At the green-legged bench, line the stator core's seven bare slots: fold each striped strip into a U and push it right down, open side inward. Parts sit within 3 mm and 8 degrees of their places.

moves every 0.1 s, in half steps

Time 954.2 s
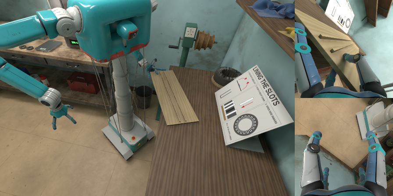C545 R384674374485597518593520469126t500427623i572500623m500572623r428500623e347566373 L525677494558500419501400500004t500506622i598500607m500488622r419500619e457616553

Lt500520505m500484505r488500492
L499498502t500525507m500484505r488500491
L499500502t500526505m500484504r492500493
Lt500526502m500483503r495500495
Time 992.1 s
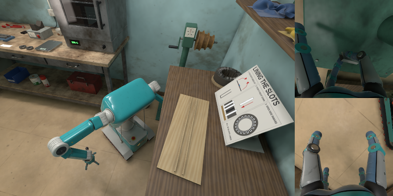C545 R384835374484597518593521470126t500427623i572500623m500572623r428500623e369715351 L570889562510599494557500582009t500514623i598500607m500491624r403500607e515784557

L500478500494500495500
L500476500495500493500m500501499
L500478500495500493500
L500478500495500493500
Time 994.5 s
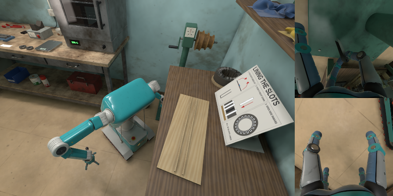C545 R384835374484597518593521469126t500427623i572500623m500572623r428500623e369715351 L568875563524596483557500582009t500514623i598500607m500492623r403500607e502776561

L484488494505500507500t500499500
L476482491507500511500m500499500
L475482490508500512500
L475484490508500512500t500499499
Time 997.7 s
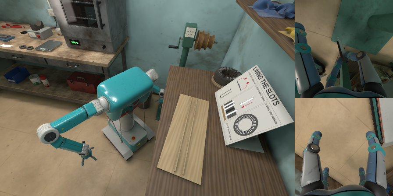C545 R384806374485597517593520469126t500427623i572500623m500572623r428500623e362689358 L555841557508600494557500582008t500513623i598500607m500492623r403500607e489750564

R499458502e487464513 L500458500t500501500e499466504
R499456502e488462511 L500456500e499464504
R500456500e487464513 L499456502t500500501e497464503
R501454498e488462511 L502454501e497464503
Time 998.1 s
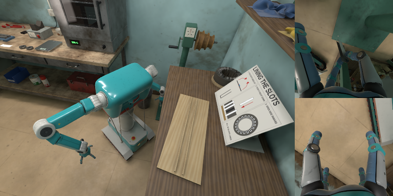C545 R384796374485597517593520469126t500427623i572500623m500572623r428500623e360681360 L555832557508600494557500582009t500514623i598500607m500492623r403500607e489742565

R499458502e488464511 L500456500m500499500e497466503
R500458500e490464509 L500458500e497466503
R500458500e491466508 L499460502t500499499e499466502
R500458500e490466509 L499458502e500464503
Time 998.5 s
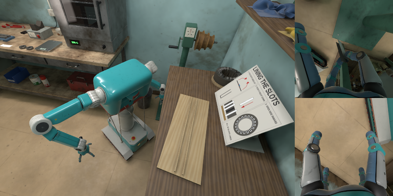C545 R384787374485597517593520469126t500427623i572500623m500572623r428500623e358673362 L555823557508600494557500582009t500513623i598500607m500491623r403500607e488734565

R499456502e490464509 L499454502m500501500e499462504
R499456502e490462509 L500454500e499464504
R500456500e491464508 L500458500e499466502
R500458500e491466508 L500460500e499466502
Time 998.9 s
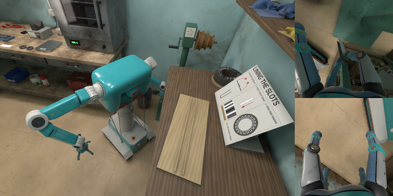C545 R384778374485597517593520469126t500427623i572500623m500572623r428500623e355665364 L555814557508600494557500582009t500513623i598500607m500491623r403500607e487726566

R500460500e492466506 L500458500t500500501m500502500e500464503
R499460502e492466506 L500458500e500464503
R500460500e491466508 L499460502502500501500m500502499e499464502
R499456502e492464506 L499458502t500499499m500500499e499464502
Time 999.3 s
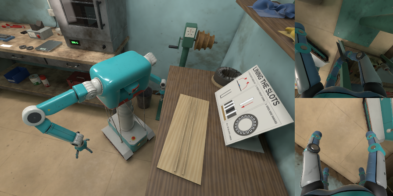C545 R384770374485597517593520469126t500427623i572500623m500572623r428500623e354657366 L554805557507600495557500582008t500514624i598500607m500492623r403500607e487719567

R500456500e494464508 L499456502t500500499m500499500e499462502
R500456500e492464506 L500456500m500499500e497460503
R500456500e495464506 L499456502e499460504
R499456502e495462506 L499456502e497462503
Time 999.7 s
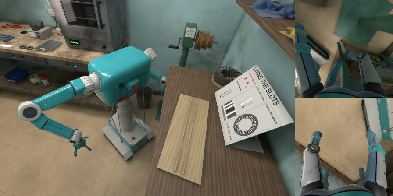C545 R384761374485597517593520469126t500427623i572500623m500572623r428500623e352649367 L554796558507600495557500582010t500514623i598500607m500491623r403500607e487710568

R499460502e495466506 L500460500t500499500m500501500e499464502
R500462500e495468506 L500460500e500464500
R500458500e495466506 L500456500e500460503
R500456500e495462506 L499456502e500460503
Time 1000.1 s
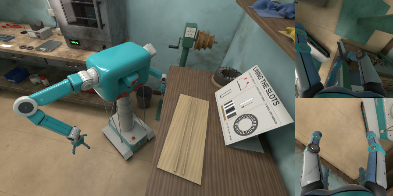C545 R384753374485597517593520469126t500427623i572500623m500572623r428500623e351641368 L554788557507600495557500582010t500514623i598500607m500491624r403500607e486702568

R499454502e496460505 L499456502t500499499e500460503
R500454500e496460505 L499454502e500460503
R500456500e496464505 L500456500m500501499e500460503
R499458502502500501500e496464505 L500458500e500460503
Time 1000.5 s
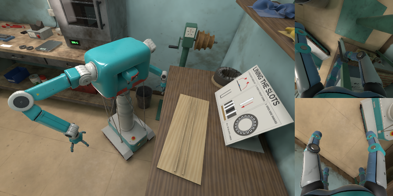C545 R384743374485597518593520469126t500427623i572500623m500572623r428500623e350633369 L554778558507600495557500582009t500513623i598500607m500491623r403500607e486693569

R499458502e497466503 L500458500t500499500e502460501
R500462500e496470505 L499462502m500501499e503460500
R500470500e495476506 L499470502m500502499e504464498
R500478500e497482503 L500476500t500500501e503474500
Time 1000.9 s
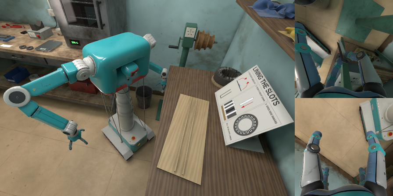C545 R384736374485597518593521469126t500427623i572500623m500572623r428500623e349626370 L554771558507600495557500582008t500513623i598500607m500492623r403500607e487684569

R500482500e499486502 L500482500m500501500e502484501
L500488500502500501500e500492503
Lt500500499
R500496500 Lt500501500
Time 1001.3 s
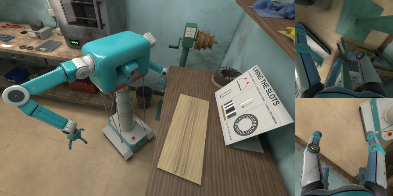C545 R384735374485597518593521469126t500427623i572500623m500572623r428500623e349624370 L554770558506600496557500582008t500514624i598500607m500492623r403500607e487682569

Lt500502500
Lt500500499
Lt500499499m500499500
Lm500499500
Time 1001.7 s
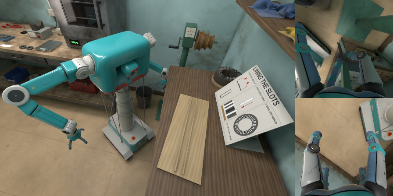C545 R384735374485597518593521469126t500427623i572500623m500572623r428500623e349624370 L554770558506600496557500582010t500514623i598500607m500491623r403500607e487682569

R500496500 L500496500t500498500
R500490500e500492500 L500490500m500501500e500492503
R500480500e499484502 L500480500t500499500m500501500e500480503
R500470500e497474503 L500470500e500470503
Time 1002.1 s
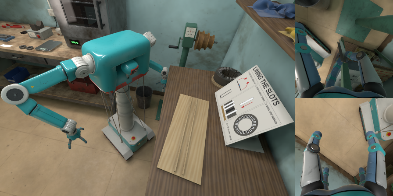C545 R384732374485597518593520469126t500427623i572500623m500572623r428500623e349622370 L554767558506600496557500582009t500513623i598500607m500491624r403500607e487680570

R500462500e497466503 L498462499m500502500e500464503
R500454500e499458502 L498454499m500502499e499458504
R500446500e499448502 L500446500e498454506
R500448500e499450502 L500448500t500500499m500501499e499456504
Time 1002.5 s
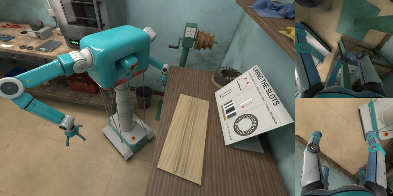C545 R384722374485597518593520469126t500427623i572500623m500572623r428500623e349613371 L554757558506600496557500582008t500513623i598500607m500492623r403500607e487672571

R500454500e499458502 L500456500t500501500e500458503
R500454500e499458502 L500456500e500458503
R500458500e499462502 L500456500e500458500
R500454500e499458502 L500452500t500499500e499456502
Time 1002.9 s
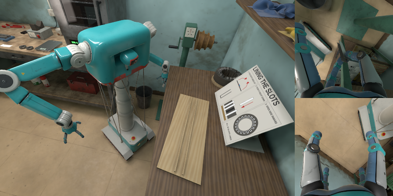C545 R384713374485597518593521469126t500427623i572500623m500572623r428500623e349604371 L554747558506600496557500582009t500514623i598500607m500492623r403500607e487662571

R500456500e497460503 L500456500e502458501
R500456500e499458502 L500456500e500458503
R500458500e499462502 L500458500t500498499m500499500e502460501
R500456500e499458502 L500456500e499458502
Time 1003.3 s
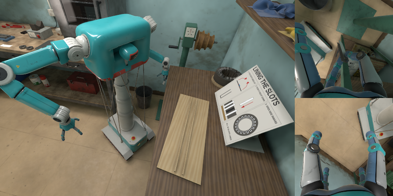C545 R384704374485597518593520469126t500427623i572500623m500572623r428500623e348595371 L554739558506600496557500582009t500514623i598500607m500492623r403500607e487653571

R500458500e499460502 L500458500t500498499e500458500
R500456500e499460502 L500456500m500501500e500458500
R500454500e499458502 L500454500e500458503
R500458500e500460500 L502458501e500460503
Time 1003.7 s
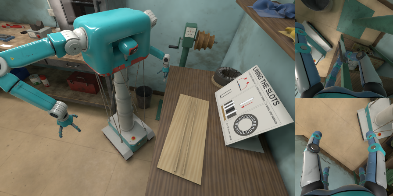C545 R384695374485597518593520469126t500427623i572500623m500572623r428500623e348586371 L554730558506600496557500582009t500513623i598500607m500491624r403500607e487644572

R500462500e500466500 L500462500e500462500
R500462500e499464502 L500462500t500500501e501462498
R500456500e499460502 L500458500t500501501e500458500
R500456500e500458500 L500456500m500502499e502456501
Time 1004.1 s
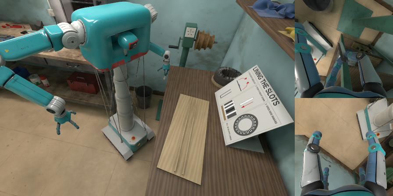C545 R384686374485597518593520469126t500427623i572500623m500572623r428500623e348577371 L554721558506600496557500582009t500513624i598500607m500491623r403500607e487635572

R500456500e500458500 L500454500e500456503
R500458500e499460502 L500456500m500501500e499458502
R499458502e499460502 L500458500e500460500
R500460500e499464502 L500462500t500501500e503460500
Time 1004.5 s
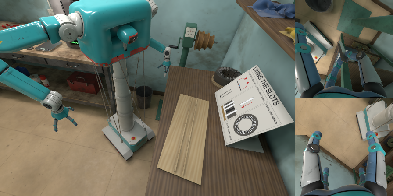C545 R384678374485597518593520469126t500427623i572500623m500572623r428500623e348569371 L554713558506600496557500582009t500514624i598500607m500491624r403500607e487626572

R500468500e499474502 L500470500e504462498
R500480500e499484502 L500480500t500500499e504474498
R500490500 Lt500499499
hold
